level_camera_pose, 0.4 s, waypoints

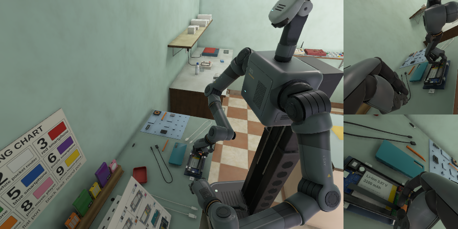R 152 836 705, 18 98 -3, -84 17 52, 0, tips 17 35 108, 25 55 109, 6 45 65, -13 42 58. L 99 706 409, -10 90 43, 39 43 -82, 0, tips 16 -41 123, 24 -52 124, 6 -51 124, -13 -52 121. Base. Camera 1687, -2 60 80, 100 3 0
R538709426518598497416517552000t500500500i500500500m500500500r500500500 L525676352490590543539543418000t500500500i500500500m500500500r500500500 B500500500

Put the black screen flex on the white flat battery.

R538710426518598497415517549000t501504498i500496498r500499501 L525676352490590542539543418000t500498499i500502499m500501500
